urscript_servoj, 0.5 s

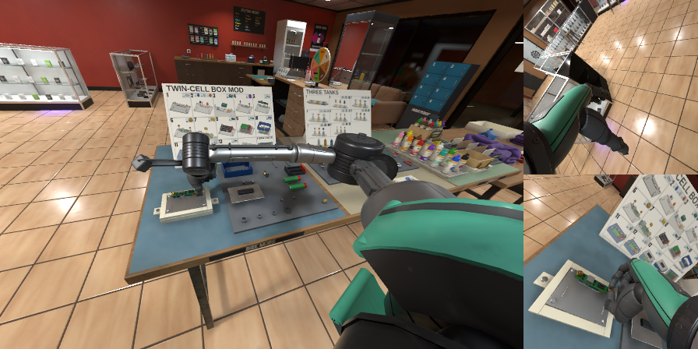R joints 89 54 -84 117 44 -89 87, 534 -194 36, 5 -2 -100, 91 -40 6, 0, tips 16 37 106, 19 56 109, 7 45 63, -10 42 56, -22 42 51. L joints 109 68 -60 106 69 -112 58, 477 359 298, 0 0 -100, -85 -53 0, 96, tips 15 12 123, 21 -106 124, 4 -106 125, -13 -107 122, -28 -104 102. Torso joints 231. Base. Head -40 30. Camera 131 -58 398, 58 -56 -59, -64 -76 9
servoj([1.5464, 0.9380, -1.4598, 2.0352, 0.7752, -1.5452, 1.5103]) # right
rq_move(255) # right
set_thumb([0.016, 0.037, 0.106]) # right
set_index([0.019, 0.056, 0.109]) # right
set_middle([0.007, 0.045, 0.063]) # right
set_ring([-0.010, 0.042, 0.056]) # right
set_little([-0.022, 0.042, 0.051]) # right
servoj([1.9042, 1.1784, -1.0489, 1.8497, 1.1972, -1.9535, 1.0060]) # left
rq_move(0) # left
set_thumb([0.015, 0.012, 0.123]) # left
set_index([0.021, -0.106, 0.124]) # left
set_middle([0.004, -0.106, 0.125]) # left
set_ring([-0.013, -0.107, 0.122]) # left
set_little([-0.028, -0.104, 0.102]) # left
set_torso([0.231])
set_base([0.000, 0.000, 0.0000])
set_head([-0.7038, 0.5224])

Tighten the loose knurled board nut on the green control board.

servoj([1.5460, 0.9377, -1.4600, 2.0344, 0.7748, -1.5447, 1.5104]) # right
rq_move(244) # right
set_thumb([0.016, 0.033, 0.106]) # right
set_index([0.018, 0.059, 0.109]) # right
set_ring([-0.010, 0.043, 0.056]) # right
set_little([-0.021, 0.042, 0.051]) # right
